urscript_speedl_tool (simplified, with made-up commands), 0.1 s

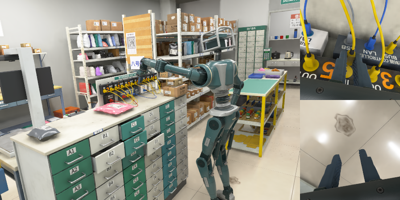R 771 931 2155, 1 100 0, -95 1 -32, 34. L -115 327 2014, -31 92 23, -60 0 -80, 13. Base. Camera 1515, -1 24 97, 100 6 0

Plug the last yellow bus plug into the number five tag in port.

right: speedl(in_tool([0.000, 0.000, 0.000, 0.00, 0.00, 0.00]), a=5)
right: rq_move(177)
left: speedl(in_tool([-0.036, 0.008, 0.015, 0.00, 0.00, 0.00]), a=5)
left: rq_move(255)
set_base([0.000, 0.000, 0.00])
